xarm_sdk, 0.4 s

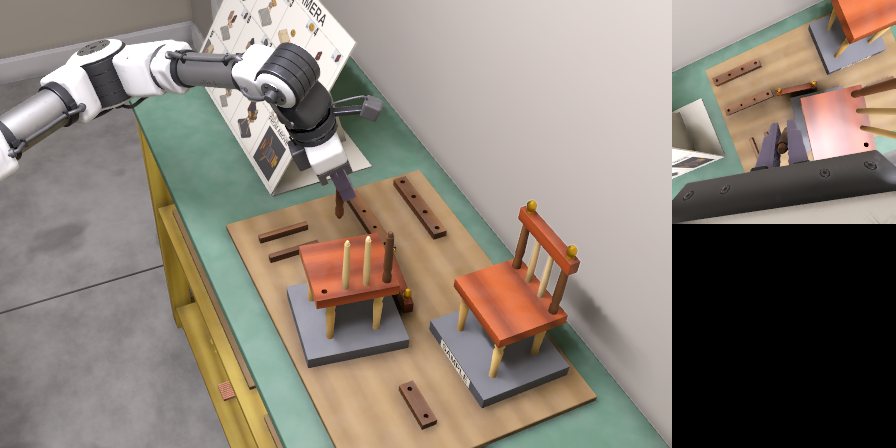R 808 -100 209, 36 -7 -93, -19 -98 0, 10. Base. Camera 397 -911 1020, 32 64 -70, 91 -42 2
arm.set_servo_cartesian([807.7, -100.3, 208.7, 180.0, -21.2, -10.9])
arm.set_gripper_position(81)
base.move(0.0, 0.0, 0.0)

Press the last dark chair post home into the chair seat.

arm.set_servo_cartesian([758.1, -175.1, 249.7, 180.1, -21.4, -18.5])
arm.set_gripper_position(0)
